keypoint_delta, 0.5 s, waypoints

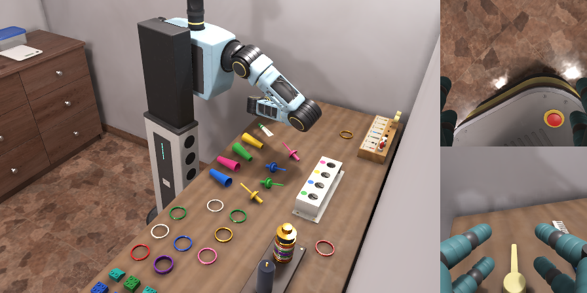R 305 813 1481, 71 25 66, 68 0 -73, 39, tips 19 -28 131, 19 28 131, -19 28 131, -19 -27 131. L -213 1236 1591, -22 97 9, 95 19 25, 112, tips 19 66 131, 19 -66 131, -19 -66 131, -19 66 131. Base. Camera 1665, 0 59 81, 100 0 0

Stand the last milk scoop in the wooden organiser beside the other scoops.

R502539501495503504501503498t500500500i500500500m500500500r500500500 L500500500 B500500500
